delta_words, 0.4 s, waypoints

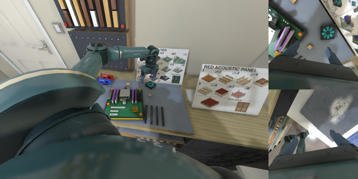R 503 332 -125, 0 100 0, 69 0 -72, 110. L 105 419 529, 0 100 0, 90 1 43, 90. Base. Head 46 44. Camera 548, 0 70 71, 100 0 0

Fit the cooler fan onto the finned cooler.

R right 0 L right 35 down 70 away 66 tipaway 1 ccw 18 B500500500 E499500
